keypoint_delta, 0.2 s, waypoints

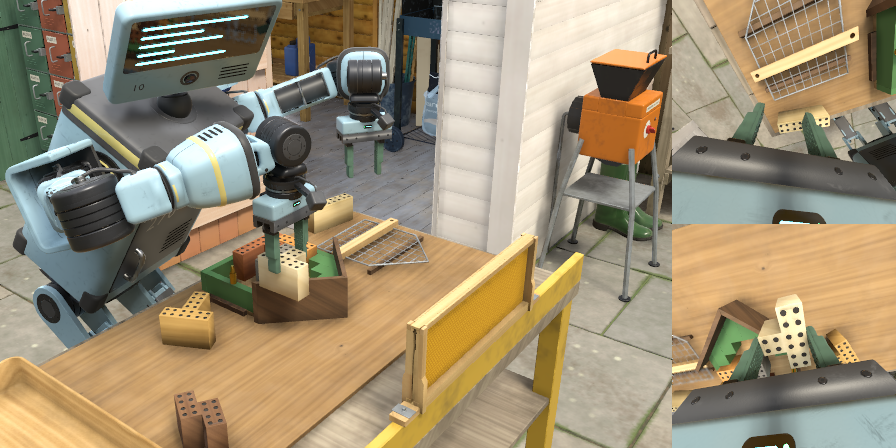R -88 593 1134, 0 100 -1, -61 -1 -79, 58. L 55 592 1546, 0 100 0, -96 0 -29, 53. Base. Camera 754, 0 42 91, 100 1 0

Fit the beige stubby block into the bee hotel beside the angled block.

R507500553493499494506500512 L500500500 B500500500
